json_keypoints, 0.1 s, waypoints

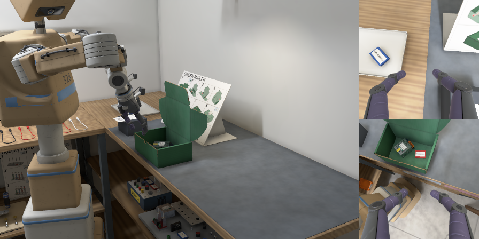R 347 -171 183, 25 30 -92, 60 -80 -9, 48, tips 0 -33 146, 0 32 146. L 367 495 106, 44 22 -87, 46 -89 0, 57, tips 0 37 146, 0 -37 147. Base. Camera 301 -1567 659, 14 94 -30, 99 -15 -2
{"right": {"points": [317.2, -206.0, 293.2, 326.8, -143.2, 185.8, 367.6, -197.8, 179.4], "thumb": [0.0, -32.6, 145.9], "index": [0.0, 32.4, 146.4]}, "left": {"points": [314.2, 467.6, 209.9, 384.8, 460.2, 105.7, 349.3, 528.8, 105.4], "thumb": [0.0, 37.1, 146.2], "index": [0.0, -36.7, 146.6]}, "base": [0.0, 0.0, 0.000]}

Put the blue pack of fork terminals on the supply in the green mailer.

{"right": {"points": [317.6, -207.0, 293.0, 327.1, -143.9, 185.6, 368.2, -198.9, 179.1], "thumb": [0.0, -32.9, 146.0], "index": [0.0, 32.7, 146.4]}, "left": {"points": [326.9, 569.7, 189.2, 395.3, 591.6, 85.7, 335.8, 640.6, 85.4], "thumb": [0.0, 37.6, 145.9], "index": [0.0, -37.0, 146.6]}, "base": [-0.1, 0.2, 0.000]}
